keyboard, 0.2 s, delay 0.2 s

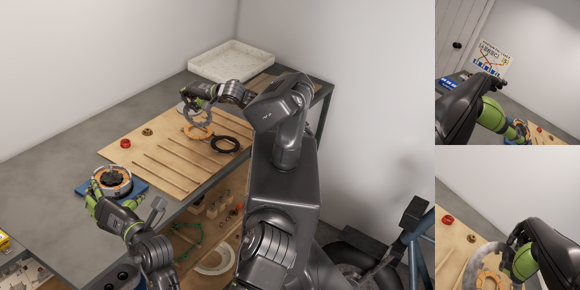R -23 923 1521, -29 89 35, -74 -44 51, 4, tips 18 33 106, 19 60 107, 7 44 70, -10 41 62, -21 40 56. L -170 802 905, -5 24 97, 97 24 -1, 96, tips 15 12 123, 21 -106 124, 4 -106 125, -13 -107 122, -28 -104 102. Base. Camera 1107, 5 58 81, 100 -9 0

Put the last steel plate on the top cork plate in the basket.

R> a36 s31 k1 l1 x4 index 0 0 1 middle 0 0 -1
